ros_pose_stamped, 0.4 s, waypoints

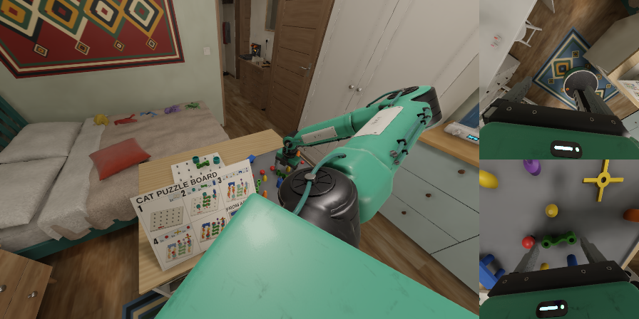R 242 -693 54, 1 0 -100, -99 15 -1, 86. L 519 460 447, 0 0 -100, 0 -100 0, 110. Base. Head -55 43. Camera 100 -69 694, 42 -60 -68, -82 -57 0
right_pose: {position: {x: 0.2415, y: -0.6926, z: 0.0538}, orientation: {x: -0.652, y: 0.758, z: -0.002, w: 0.005}}
right_gripper: {position: 0.0859}
left_pose: {position: {x: 0.5185, y: 0.4599, z: 0.4473}, orientation: {x: 1.000, y: 0.000, z: -0.001, w: 0.000}}
left_gripper: {position: 0.1100}
base: {forward: 0.0000, left: 0.0000, turn_left: 0.000}
head: {pan: -0.961, tilt: 0.751}

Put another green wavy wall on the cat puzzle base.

right_pose: {position: {x: 0.2422, y: -0.6931, z: 0.0295}, orientation: {x: -0.652, y: 0.758, z: -0.002, w: 0.005}}
left_pose: {position: {x: 0.5188, y: 0.4597, z: 0.4472}, orientation: {x: 1.000, y: 0.000, z: -0.001, w: 0.001}}
